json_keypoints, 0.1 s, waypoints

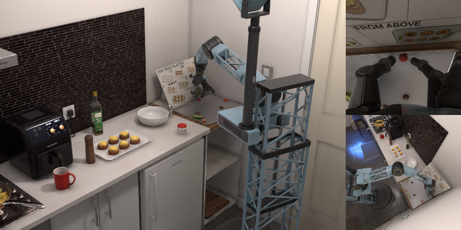R 925 -115 38, 1 0 -100, 22 -98 0, 38, tips 0 -32 176, 30 125 157, 0 29 178, -30 125 157. Camera -1778 1578 1354, 80 -43 -42, -48 -88 0
{"arm": {"points": [923.8, -114.4, 157.9, 918.3, -86.2, 37.8, 931.1, -143.2, 38.0], "thumb": [0.0, -32.5, 175.6], "index": [30.3, 124.9, 156.6], "middle": [0.0, 29.3, 178.0], "ring": [-30.3, 124.7, 156.8]}}

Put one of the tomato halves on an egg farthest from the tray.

{"arm": {"points": [924.0, -114.6, 151.9, 918.3, -86.2, 31.9, 931.1, -143.0, 32.0], "thumb": [0.0, -32.5, 175.8], "index": [30.3, 124.3, 156.3], "middle": [0.0, 28.4, 177.5], "ring": [-30.3, 124.6, 156.1]}}
